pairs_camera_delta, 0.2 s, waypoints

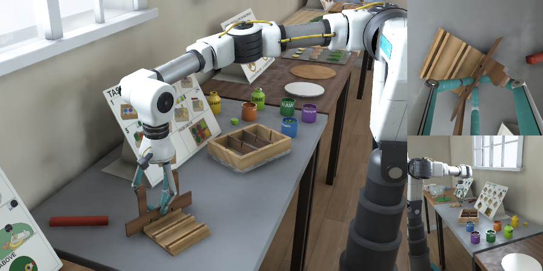R -109 180 1111, -1 90 44, -69 -32 65, 13, tips 0 -10 199, 12 7 199, -12 7 199. Base. Camera 693, 0 -90 -44

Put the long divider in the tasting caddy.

position x=+0 y=+2 z=+1 grip=-6 thumb thumb_x=+0 thumb_y=+3 thumb_z=+0 index index_x=-3 index_y=-2 index_z=+0 middle middle_x=+3 middle_y=-2 middle_z=+0 | base forward=+0 left=+0 turn_left=+0.0
